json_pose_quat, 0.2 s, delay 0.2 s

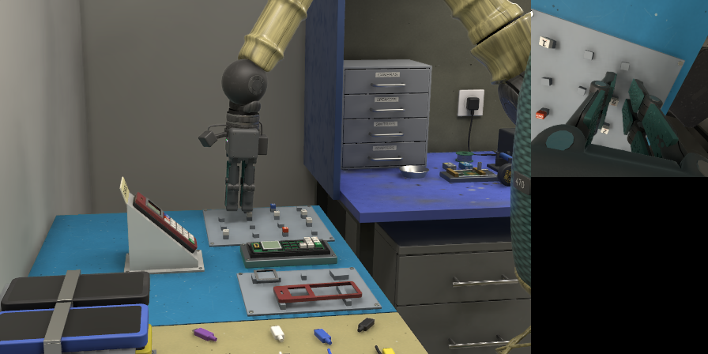R 652 -261 43, 5 0 -100, 3 -100 0, 21. Camera 753 1124 440, -11 -96 -25, -99 11 0
{"arm": {"position": [0.652, -0.261, 0.043], "rotation": [0.000, 1.000, 0.016, 0.027], "gripper": 0.021}}

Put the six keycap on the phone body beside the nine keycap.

{"arm": {"position": [0.651, -0.259, 0.031]}}
